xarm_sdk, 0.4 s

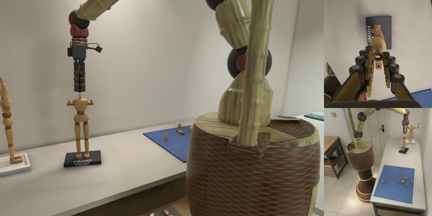R 722 81 1169, 1 4 -100, 74 -67 -2, 16. Base. Camera -144 776 1341, 52 -82 -24, -84 -54 3
arm.set_servo_cartesian([722.1, 81.4, 1169.3, -178.8, -2.3, 48.0])
arm.set_gripper_position(101)
base.move(0.0, 0.0, 0.0)

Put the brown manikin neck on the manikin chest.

arm.set_servo_cartesian([722.2, 81.7, 1161.9, -178.9, -2.3, 48.0])
arm.set_gripper_position(3)
base.move(-0.1, -0.2, 0.0)
